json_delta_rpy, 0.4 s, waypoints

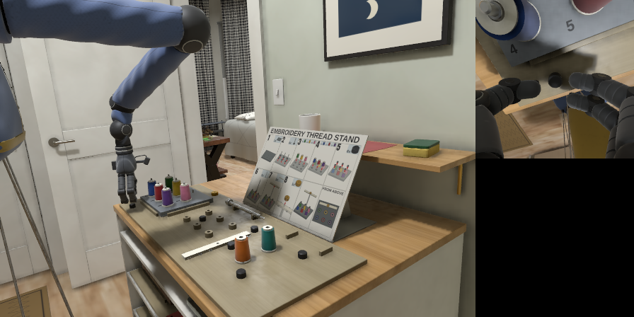R 457 144 41, -1 0 -100, -28 -96 1, 34, tips 0 -30 159, 15 27 160, -15 27 160. Camera 344 -1099 422, 40 89 -21, 90 -42 -8

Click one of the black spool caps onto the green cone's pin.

{"arm": {"position": {"x": 0.8, "y": 0.8, "z": -22.2}, "rotation": {"roll": -0.3, "pitch": -0.2, "yaw": 0.5}, "thumb": {"thumb_x": 0.0, "thumb_y": 0.8, "thumb_z": 0.3}, "index": {"index_x": 0.0, "index_y": 1.2, "index_z": 0.3}, "middle": {"middle_x": 0.0, "middle_y": 0.1, "middle_z": 0.4}}}
